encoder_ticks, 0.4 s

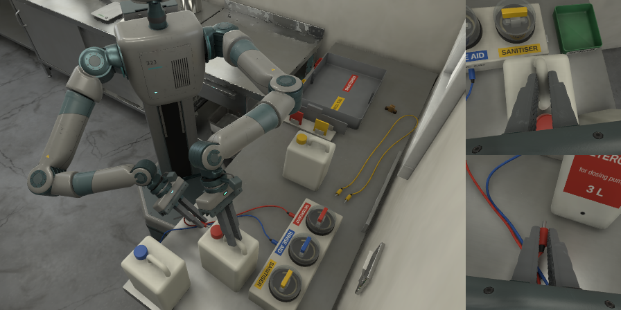R joints 48 40 -66 123 -145 58 33, 610 -47 876, 56 53 -64, 69 -72 1, 12. L joints 96 10 -91 78 -115 85 104, 785 6 1039, 51 10 -86, 52 -83 21, 15. Torso joints 693. Base. Camera 1197 -151 1899, -62 23 -75, 35 94 0
2599,2503,1303,3442,401,2713,2429,12,3135,2159,1017,2930,736,3020,3232,15,693,0,0,2048

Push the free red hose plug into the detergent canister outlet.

2590,2473,1333,3383,327,2757,2504,0,3123,2154,1009,2922,734,3012,3230,0,692,0,0,2048
